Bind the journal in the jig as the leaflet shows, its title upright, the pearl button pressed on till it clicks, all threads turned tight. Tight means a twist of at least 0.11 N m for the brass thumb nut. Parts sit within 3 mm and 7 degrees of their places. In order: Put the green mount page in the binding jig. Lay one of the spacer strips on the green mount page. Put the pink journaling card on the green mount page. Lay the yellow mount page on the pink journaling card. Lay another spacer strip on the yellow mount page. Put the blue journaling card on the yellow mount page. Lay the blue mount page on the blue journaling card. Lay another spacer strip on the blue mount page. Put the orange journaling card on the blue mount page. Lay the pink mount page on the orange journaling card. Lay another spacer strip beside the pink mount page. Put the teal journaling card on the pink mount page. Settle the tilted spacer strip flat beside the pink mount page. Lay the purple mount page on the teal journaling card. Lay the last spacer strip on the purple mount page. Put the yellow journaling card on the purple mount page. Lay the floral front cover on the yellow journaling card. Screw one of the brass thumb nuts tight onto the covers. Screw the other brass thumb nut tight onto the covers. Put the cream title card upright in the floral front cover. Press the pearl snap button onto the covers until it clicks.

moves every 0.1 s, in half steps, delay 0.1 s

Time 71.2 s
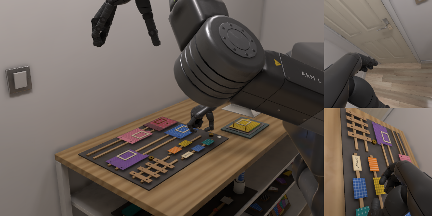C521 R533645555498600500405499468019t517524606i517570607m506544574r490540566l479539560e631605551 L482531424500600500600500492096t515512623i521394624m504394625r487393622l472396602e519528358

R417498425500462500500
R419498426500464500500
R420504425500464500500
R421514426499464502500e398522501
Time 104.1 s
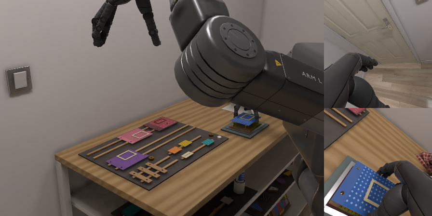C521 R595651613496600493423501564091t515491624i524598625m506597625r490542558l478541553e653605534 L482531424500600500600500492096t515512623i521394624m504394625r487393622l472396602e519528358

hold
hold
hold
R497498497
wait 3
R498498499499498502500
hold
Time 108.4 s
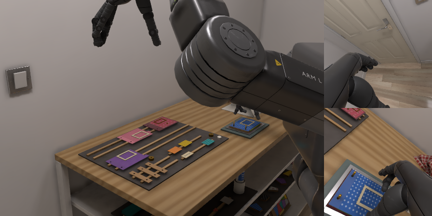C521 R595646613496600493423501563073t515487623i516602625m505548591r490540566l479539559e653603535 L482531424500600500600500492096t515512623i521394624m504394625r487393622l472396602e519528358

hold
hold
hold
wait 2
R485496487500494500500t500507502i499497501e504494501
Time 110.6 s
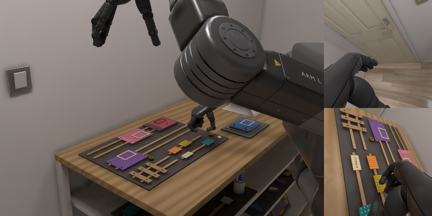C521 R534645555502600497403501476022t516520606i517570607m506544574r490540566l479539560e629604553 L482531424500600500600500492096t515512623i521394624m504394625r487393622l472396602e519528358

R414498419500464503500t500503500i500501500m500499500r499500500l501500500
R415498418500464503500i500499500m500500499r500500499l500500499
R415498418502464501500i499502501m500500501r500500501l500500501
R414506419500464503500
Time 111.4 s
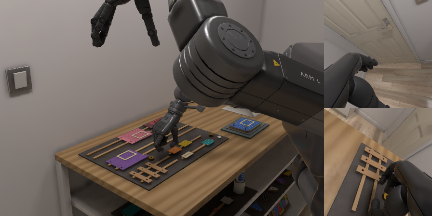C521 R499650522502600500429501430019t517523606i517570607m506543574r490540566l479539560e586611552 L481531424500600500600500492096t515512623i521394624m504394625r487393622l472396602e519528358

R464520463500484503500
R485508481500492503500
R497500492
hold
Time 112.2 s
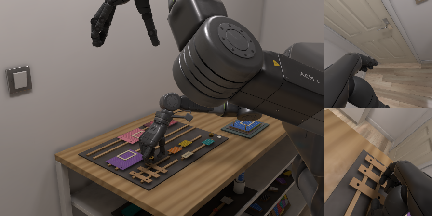C521 R492654515500600500436500423019t517523606i517570607m506543574r490540566l479539560e580613549 L481531424500600500600500492096t515512623i521394624m504394625r487393622l472396602e519528358

R504498498
hold
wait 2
R505504494
R506510490
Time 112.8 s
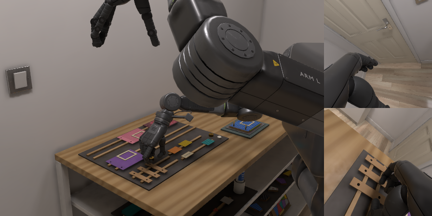C521 R492654515500600500436500423019t517523606i517570607m506543574r490540566l479539560e581613549 L481531424500600500600500492096t515512623i521394624m504394625r487393622l472396602e519528358

R508518488
R505520491
R502520494
R501516496
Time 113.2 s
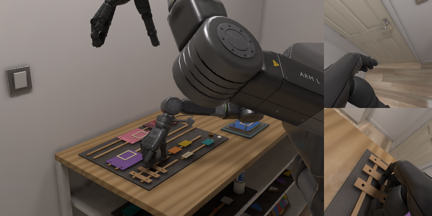C521 R493659514500600500436500423019t517523606i517570607m506543574r490540566l479539560e582615547 L481531424500600500600500492096t515512623i521394624m504394625r487393622l472396602e519528358

R503508497
hold
R501498498
Rt500503500i500498500
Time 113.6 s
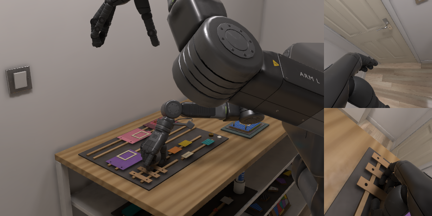C521 R493661513500600500436500423019t517523606i517570607m506543574r490540566l479539560e582615547 L481531424500600500600500492096t515512623i521394624m504394625r487393622l472396602e519528358

Rt501508500i501492500
Rt501512500i501489501
Ri501490500
Rt500506500
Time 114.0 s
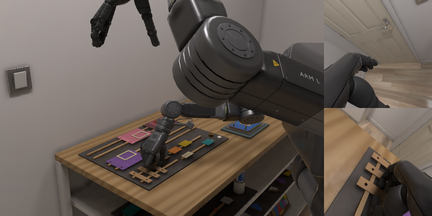C521 R493661513500600500436500423007t517531607i518562609m506543574r490540566l479539560e582615547 L481531424500600500600500492096t515512623i521394624m504394625r487393622l472396602e519528358

Rt500495498i501498498r500500499l500500499
Rt500497497i501495496m500500497r500500497l501500497
Ri501496497
Rt500502499i500496499m500500497r500500497l501500497
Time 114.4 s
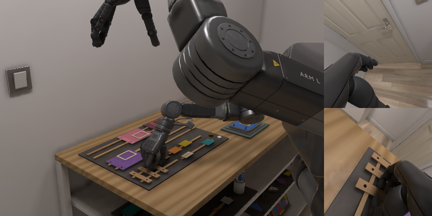C521 R493661513500600500436500423009t517528606i518559606m506543572r490540564l479539558e582615547 L481531424500600500600500492096t515512623i521394624m504394625r487393622l472396602e519528358

R501494498m500500497r500500497l500500497
R503490497t500503499m500500497r500500497
R501482498m500500497r500500497l500501498
R501476498m500500497l500501498
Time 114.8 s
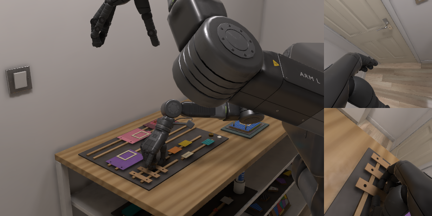C521 R493659513500600500436500423008t518529606i518560608m506543568r490540560l479539555e582615547 L481531424500600500600500492096t515512623i521394624m504394625r487393622l472396602e519528358

R501466498i501495498m500500497r500501498e499496502
R503464497
R503474497t500502499m500501498l500501499
Rr499501499
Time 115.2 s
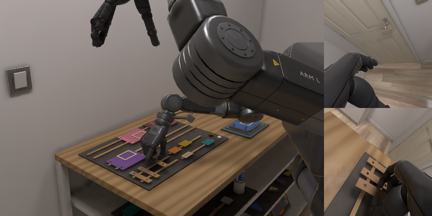C521 R493653513500600500436500423008t518529606i518560608m506544565r490541558l479540553e581614548 L481531424500600500600500492096t515512623i521394624m504394625r487393622l472396602e519528358

hold
hold
R512490508
R526482522
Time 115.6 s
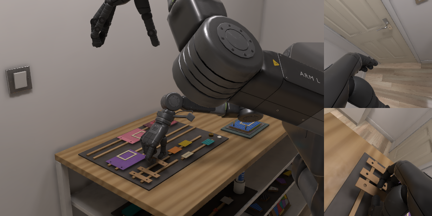C521 R494653514500600500436500423008t518529607i518560608m506544564r490541558l478541552e582613549 L481531424500600500600500492096t515512623i521394624m504394625r487393622l472396602e519528358

R547470541
R565462557
R577466567500502500500
R581478574
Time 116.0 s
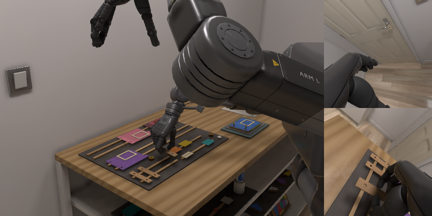C521 R506646525500600500436500423008t518529607i518560608m506544564r490541558l478541552e595606557 L482531424500600500600500492096t515512623i521394624m504394625r487393622l472396602e519528358

R583488575
R583494575e584460520
R584498574e583474506
R584500574e576486495
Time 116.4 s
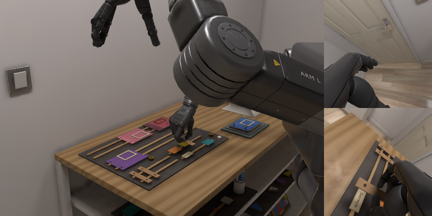C521 R525645544499600500436499424008t518529607i518560608m506544564r490541558l478541552e613598562 L482531424500600500600500492096t515512623i521394624m504394625r487393622l472396602e519528358

R583500575500500497500
R583500575
R584500577500502497500
R584500577
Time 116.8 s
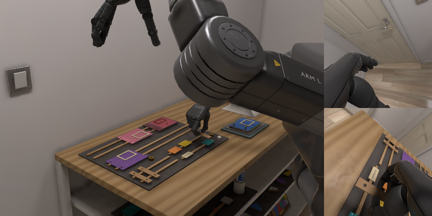C521 R540645558500600499435499424008t518529607i518560608m506544564r490541558l478541552e627597558 L482531424500600500600500492096t515512623i521394624m504394625r487393622l472396602e519528358

R584500577
R584500577
R583500575
R583502575
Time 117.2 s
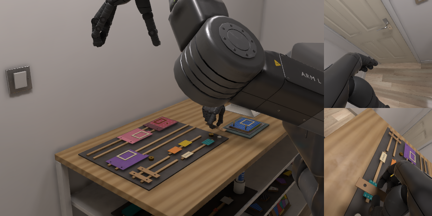C521 R558645574500600499435499424008t518529607i518560608m506544564r490541558l478541552e635597555 L482531424500600500600500492096t515512623i521394624m504394625r487393622l472396602e519528358

R583506575500502497500
R581512574
R578520571e505482507
R574524567e496484510
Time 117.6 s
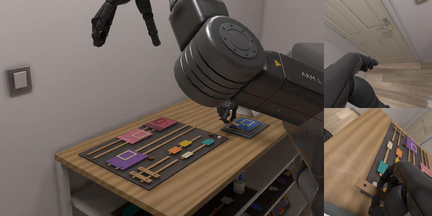C521 R574647590500600499434499425008t518529607i518560608m506544564r490541558l478541552e638594555 L482531424500600500600500492096t515512623i521394624m504394625r487393622l472396602e519528358

R559520551
R538512533t498502498i501495497r500501499
R518506513
hold
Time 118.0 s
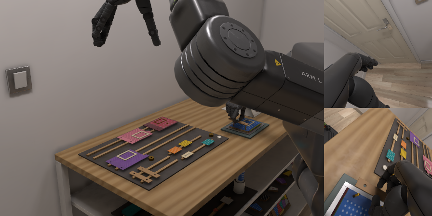C521 R583650598500600499434499425008t517529607i518560608m506544564r490542557l478541552e637593556 L482531424500600500600500492096t515512623i521394624m504394625r487393622l472396602e519528358

hold
hold
R500498500
hold
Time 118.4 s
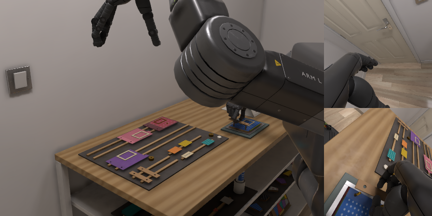C521 R583650598501600499434500425008t517529607i518560608m506544564r490542557l478541552e637593556 L482531424500600500600500492096t515512623i521394624m504394625r487393622l472396602e519528358

R503500503500504497500
R511504512500512497500
R514506515500514497500
R506504508
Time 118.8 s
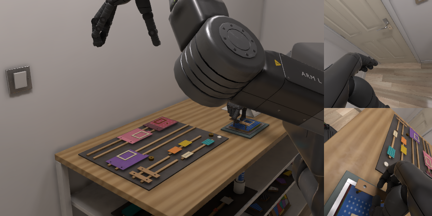C521 R585651601502600499429501429008t517529607i518560608m506544564r490542557l478541552e637593556 L482531424500600500600500492096t515512623i521394624m504394625r487393622l472396602e519528358

R500502500
hold
hold
hold
hold
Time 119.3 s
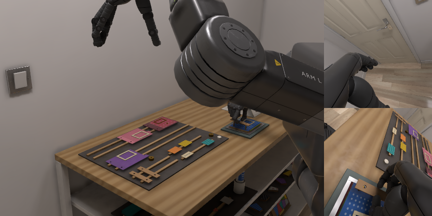C521 R585652601502600499429501430008t517529607i518560608m506544564r490542557l478541552e636593556 L482531424500600500600500492096t515512623i521394624m504394625r487393622l472396602e519528358

hold
R497496497
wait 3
R498500499
R501502498499500502500
R501504498
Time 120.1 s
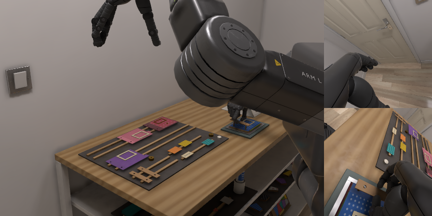C521 R585652601502600498429500430008t517529607i518560608m506544564r490542557l478541552e636593556 L482531424500600500600500492096t515512623i521394624m504394625r487393622l472396602e519528358

R500506497
R498512499
R500518497
R500520497t501502499
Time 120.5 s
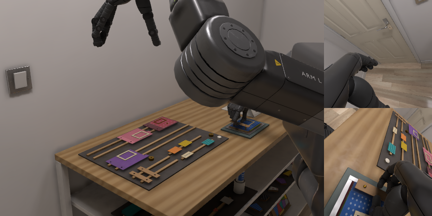C521 R585655601502600498429500430008t516529607i518560608m506544564r490542557l478541552e635594556 L482531424500600500600500492096t515512623i521394624m504394625r487393622l472396602e519528358

R500518497t501501499i501496498
R498510499t500500499i500499499
Rt500500499i500501500
R498498499t499499500i499502500
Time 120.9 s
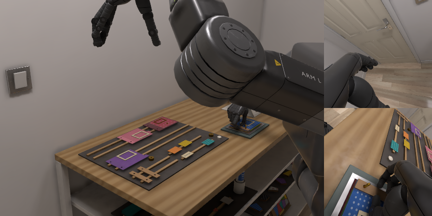C521 R585658601502600498429500430009t517529606i518561608m506544564r490542557l478541552e634595556 L482531424500600500600500492096t515512623i521394624m504394625r487393622l472396602e519528358

Rt499497500i499502500
Rt499494501i499507500m500499503r500500502l500500502
Rt500497500m500499506r500499504l501498503
Rt501500500m500499507l501497503
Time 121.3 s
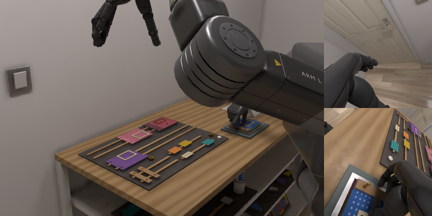C521 R585658601502600498429500430016t516525607i517567608m506543569r490541560l479540555e634595556 L482531424500600500600500492096t515512623i521394624m504394625r487393622l472396602e519528358

R500494497m500500506l501498503
R500482497r500500502
R498466499r500500502l500500502
R498458499m500500501r500500502
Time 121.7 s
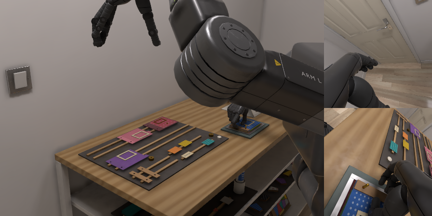C521 R585655601502600498429500430015t517526607i517568608m506543573r490541562l479538557e636594556 L482531424500600500600500492096t515512623i521394624m504394625r487393622l472396602e519528358

R498458499r500500502l500500502
R500474497r500500502
Rr500500502
Rl500501501
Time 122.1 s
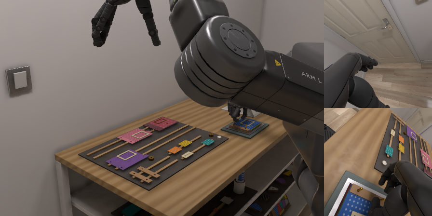C521 R585650601502600498429500430015t517526607i517568608m506543574r490541565l478539559e637593556 L482531424500600500600500492096t515512623i521394624m504394625r487393622l472396602e519528358

Rr500499501
R497498497t500497500i500503500
R489494491500506500500t499493500i499506500
R479490484500512500500e511500494
R461486471500522500500
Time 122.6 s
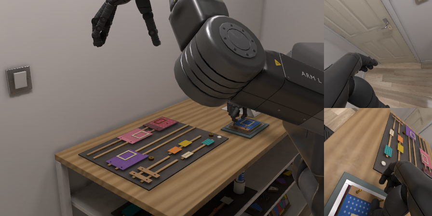C521 R583649599502600498426500433023t516520607i516573608m506543574r490540566l478539560e638593555 L482531424500600500600500492096t515512623i521394624m504394625r487393622l472396602e519528358

R446482461500532500500t500499500
R439480457502536501500
R438482456502538501500
R433488455502538501500
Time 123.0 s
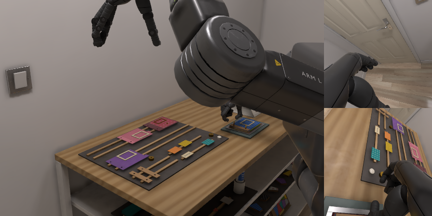C521 R572646591501600498412500453024t516519607i516574608m506543574r490540566l478539560e642597550 L482531424500600500600500492096t515512623i521394624m504394625r487393622l472396602e519528358

R432494454500538500500
R432496451500538500500
R435498453502538501500
R435498453502538501500
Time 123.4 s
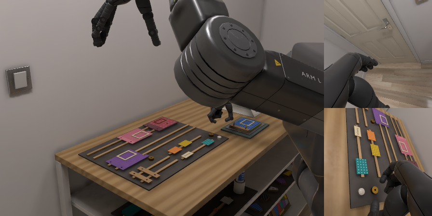C521 R556645580501600499402501482024t516519607i516574608m506543574r490540566l478539560e643601547 L482531424500600500600500492096t515512623i521394624m504394625r487393622l472396602e519528358

R435498453502538501500e494510498
R435498453502538501500
R435498453502538501500
R433498452499538502500
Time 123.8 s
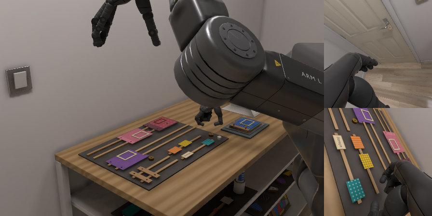C521 R544645572501600499400501506024t516519607i516574608m506543574r490540566l478539560e640603547 L482531424500600500600500492096t515512623i521394624m504394625r487393622l472396602e519528358

R433498452499538502500
R433500452502538501500
R430504452502540501500
R433514455500540500500
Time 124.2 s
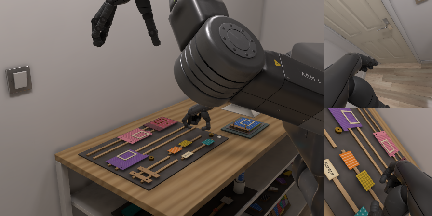C521 R530646562500600499406500533024t516519607i516574608m506543574r490540566l478539560e630610548 L482531424500600500600500492096t515512623i521394624m504394625r487393622l472396602e519528358

R438524456500538500500
R439528454503538500500
R440528456503536500500
R454520468502526501500
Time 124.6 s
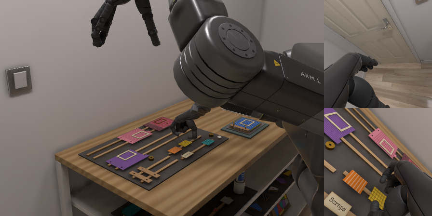C521 R515653552500600500419500559024t516519607i516574608m506543574r490540566l478539560e614621542 L482531424500600500600500492096t515512623i521394624m504394625r487393622l472396602e519528358

R470512479500516500500
R488504489500508500500
R497500495
hold
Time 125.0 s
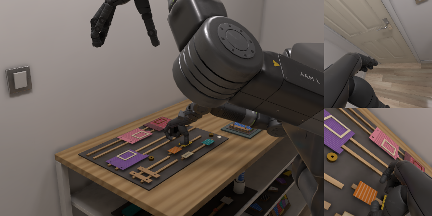C521 R513654551500600500423500564024t516519607i516574608m506543574r490540566l478539560e608624539 L482531424500600500600500492096t515512623i521394624m504394625r487393622l472396602e519528359

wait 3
R501498498
R503498500
hold
hold
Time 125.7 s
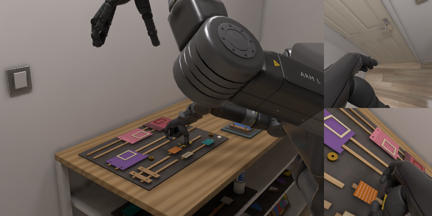C521 R513654551500600500423500563024t516519607i516574608m506543574r490540566l478539560e609624539 L482531424500600500600500492096t515512623i521394624m504394625r487393622l472396602e519528359

hold
R498506490
R496514486
R493522486
R495524490
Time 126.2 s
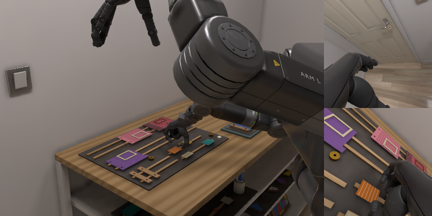C521 R512656549500600500423500563024t516519607i516574608m506543574r490540566l478539560e608625538 L482531424500600500600500492096t515512623i521394624m504394625r487393622l472396602e519528359

R498524493
R501520496
R501510498
R501502498
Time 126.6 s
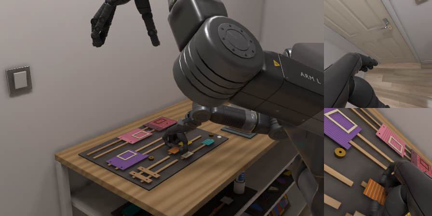C521 R512661548500600500423500563024t516519607i516574608m506543574r490540566l478539560e609626536 L482531424500600500600500492096t515512623i521394624m504394625r487393622l472396602e519528359

hold
Rt500502500i500497500
Rt501508500i501491500
Rt501511500i501489500
Rt501510500i501495500
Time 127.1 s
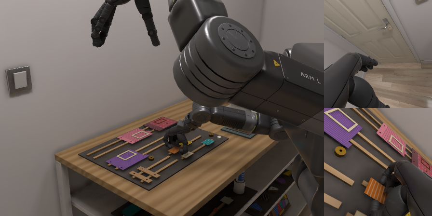C521 R512661548500600500423500563019t517523607i517569608m506543574r490540566l478539560e609626536 L482531424500600500600500492096t515512623i521394624m504394625r487393622l472396602e519528359

Rt500500498i500498498l501500499
Rt500501498i501496497m500500497r500500497l501500497
Rt500501498
R501496498t501504499i501496499m500500497r500500497l501500497
